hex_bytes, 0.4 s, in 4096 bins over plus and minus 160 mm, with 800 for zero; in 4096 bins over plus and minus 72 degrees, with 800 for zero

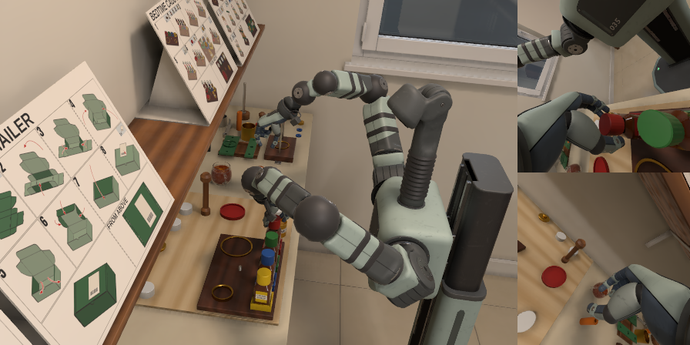R 66 746 1447, 0 100 -1, -96 0 26, 15, tips 13 20 104, 13 58 105, 5 37 62, -8 34 55. L 93 853 1203, -13 97 19, -80 1 -60, 45, tips 13 -10 105, 20 -67 105, 5 -69 105, -9 -35 50. Base. Camera 977, 3 51 86, 100 -6 0

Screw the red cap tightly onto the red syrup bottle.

8057FE7FE800800800D028008008008008008008008008008008008007F47F97F773B826488682800800800800800800800800800801806820800800800
